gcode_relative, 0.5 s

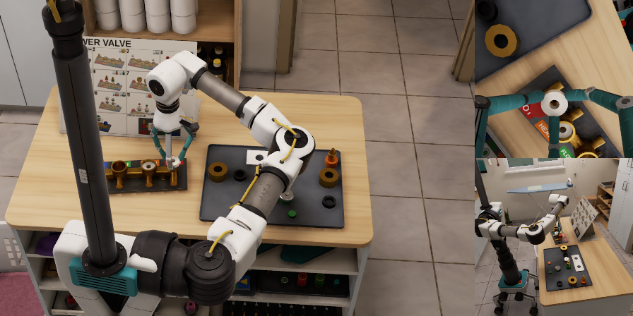R 518 19 104, -1 -1 -100, -64 77 0, 31, tips 0 -21 199, 20 12 199, -19 11 200. Base. Camera -690 -415 1495, 66 14 -74, 21 -98 1

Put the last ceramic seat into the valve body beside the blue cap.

G91 G1 X-9.2 Y112.9 Z-14.7 A0.2 B-0.1 C0.0 S15.8
